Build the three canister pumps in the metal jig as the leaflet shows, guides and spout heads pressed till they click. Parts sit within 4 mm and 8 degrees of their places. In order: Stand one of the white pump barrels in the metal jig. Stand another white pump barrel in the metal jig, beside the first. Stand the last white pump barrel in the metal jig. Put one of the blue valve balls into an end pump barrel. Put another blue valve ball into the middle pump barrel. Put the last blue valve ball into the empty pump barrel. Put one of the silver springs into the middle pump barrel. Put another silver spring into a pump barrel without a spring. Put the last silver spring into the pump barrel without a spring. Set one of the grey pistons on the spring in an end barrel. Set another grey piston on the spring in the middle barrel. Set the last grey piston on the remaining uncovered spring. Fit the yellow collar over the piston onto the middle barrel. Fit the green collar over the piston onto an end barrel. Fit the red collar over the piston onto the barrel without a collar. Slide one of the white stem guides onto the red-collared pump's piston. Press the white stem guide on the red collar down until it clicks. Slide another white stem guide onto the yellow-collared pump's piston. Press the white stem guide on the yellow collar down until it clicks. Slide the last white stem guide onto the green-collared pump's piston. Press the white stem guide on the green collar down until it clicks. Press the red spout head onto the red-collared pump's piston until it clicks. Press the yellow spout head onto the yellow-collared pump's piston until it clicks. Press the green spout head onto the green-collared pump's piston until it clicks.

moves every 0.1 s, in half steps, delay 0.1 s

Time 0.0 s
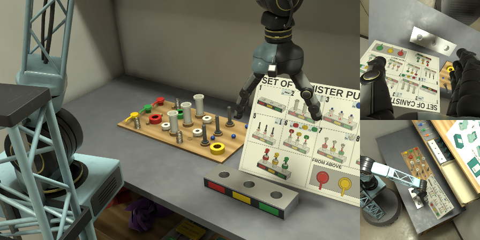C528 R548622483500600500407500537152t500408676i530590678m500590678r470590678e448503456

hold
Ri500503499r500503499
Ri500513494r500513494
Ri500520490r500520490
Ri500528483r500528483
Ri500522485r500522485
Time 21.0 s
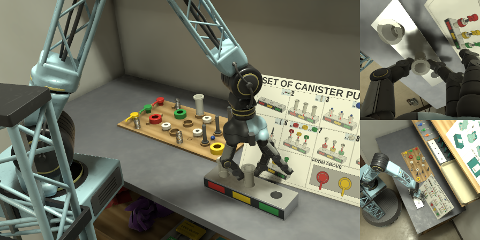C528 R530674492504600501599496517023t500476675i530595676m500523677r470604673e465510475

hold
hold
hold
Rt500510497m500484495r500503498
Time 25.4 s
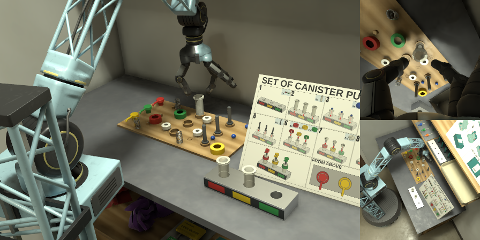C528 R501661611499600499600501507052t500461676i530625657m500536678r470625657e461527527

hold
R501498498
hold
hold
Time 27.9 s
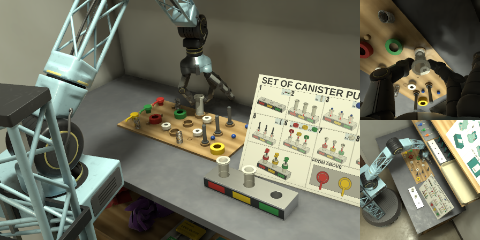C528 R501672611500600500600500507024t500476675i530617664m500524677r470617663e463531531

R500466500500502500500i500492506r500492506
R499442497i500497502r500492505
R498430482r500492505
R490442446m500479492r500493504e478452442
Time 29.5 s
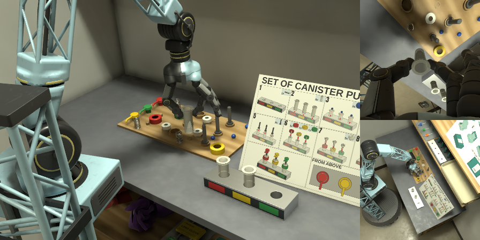C528 R490653544502600501600498507024t500476675i530598675m500524677r470595676e435501484

R518488385
R531488391498500499500
R543488394
R556488400
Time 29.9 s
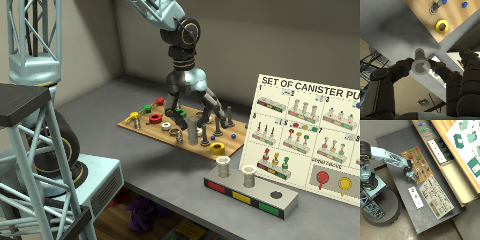C528 R496650522503600501600497507024t500476675i530595676m500524677r470594676e429499476

R569490406
R579490416
R587492423498500499500
R592492429
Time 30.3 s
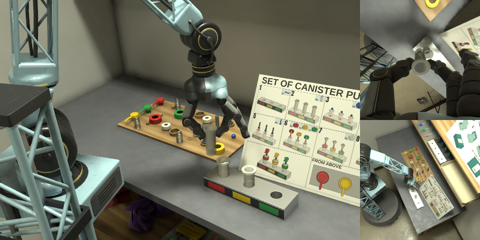C528 R511648504503600501600497507024t500476675i530595676m500524677r470594676e433499473

R594494430
R594496430
R593502432498500496500
R592510433
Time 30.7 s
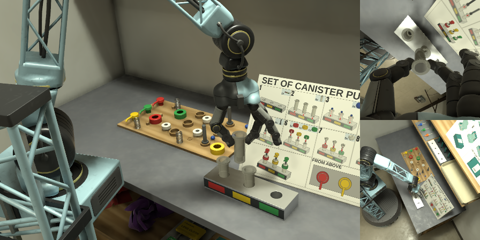C528 R530647490503600501600497507024t500476675i530595676m500524677r470594676e444502472

R587520437e570524488
R576538442
R559548455
R531544478
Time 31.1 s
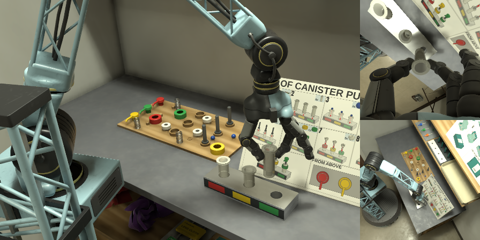C528 R545654479503600501600497507024t500476675i530595676m500524677r470594676e459507470

R514532493
R500516500
hold
R499500502
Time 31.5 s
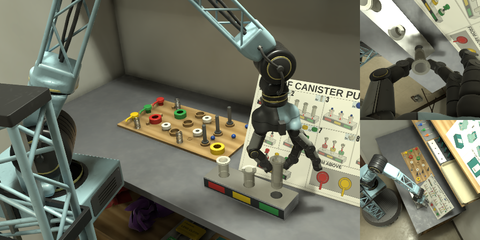C528 R547658478504600500600496507024t500476675i530595676m500524677r470594676e463509471

hold
hold
R500506500
R497514501
R497522501
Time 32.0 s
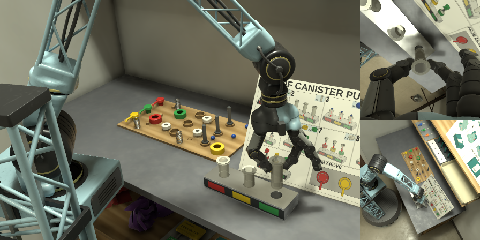C528 R547660478504600500600496507024t500476675i530595676m500524677r470594676e463509471

R499528502
R500528500
R500524500
R500522500
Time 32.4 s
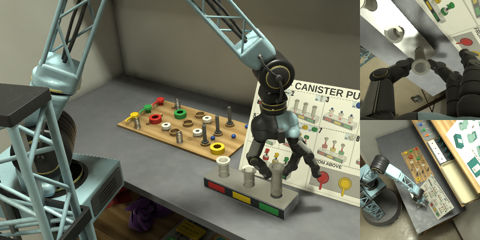C528 R547665478504600500600496507024t500476675i530595676m500524677r470594676e467511471

R500524500
R500530500
R498534499
R497532501
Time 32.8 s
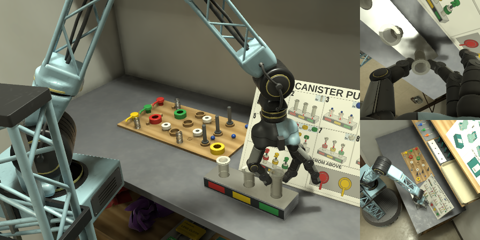C528 R547671478504600500600496507024t500476675i530595676m500524677r470594676e471513472

R499524502
R500512500
hold
hold
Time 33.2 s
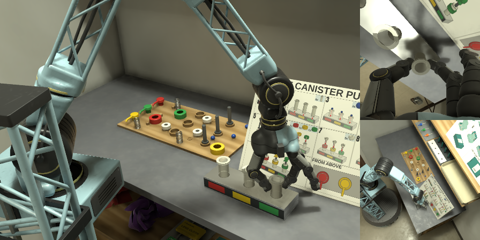C528 R547674478504600500600496507024t500476675i530595676m500524677r470594676e473515472

hold
Rt500511496i500499500m500481493
R500498500t500505498m500491497
Rt500499500i500501500m500500501
Ri500501500m500501500
hold
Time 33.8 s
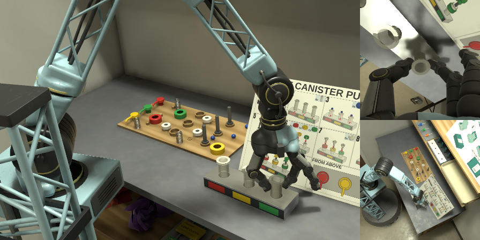C528 R547674478504600500600496507027t500475675i530596676m500525678r470594676e473515472

Rt500499500m500500499
Rt500498500m500501500
Rt500493500i500505497m500505500r500506497
Rt500488500i500516491m500510500r500517491
